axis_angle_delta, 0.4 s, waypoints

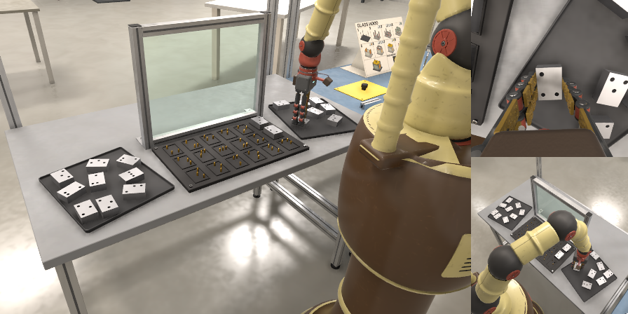R 592 30 35, 0 0 -100, 66 -75 0, 41. Base. Camera -526 680 648, 80 -28 -54, -31 -95 4

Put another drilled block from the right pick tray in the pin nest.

position: 0.0 0.0 3.5; gripper: 3.1
base: 0.0 0.0 0.0
